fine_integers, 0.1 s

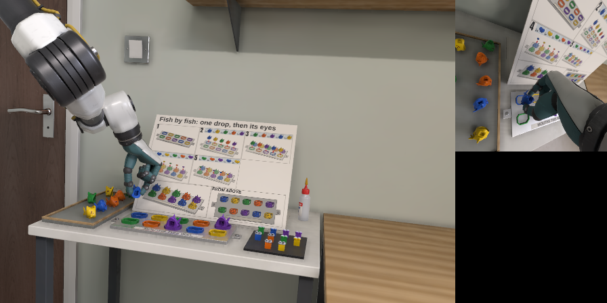R 282 -449 79, -12 11 -99, 73 -66 -16, 11, tips 15 28 124, 16 63 125, 7 45 62, -10 42 56, -22 42 51. Base. Camera -756 -734 336, 99 5 -13, 6 -100 6
28236,-44946,7862,-27324,-12131,970,1118,1544,2790,12412,1560,6335,12498,672,4481,6234,-986,4224,5612,-2168,4155,5133,0,0,0

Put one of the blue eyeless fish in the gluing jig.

25944,-50395,7781,-28812,-8362,1486,0,1632,3919,12126,1701,5335,12214,669,4432,6302,-999,4213,5618,-2131,4155,5130,-13,-16,0
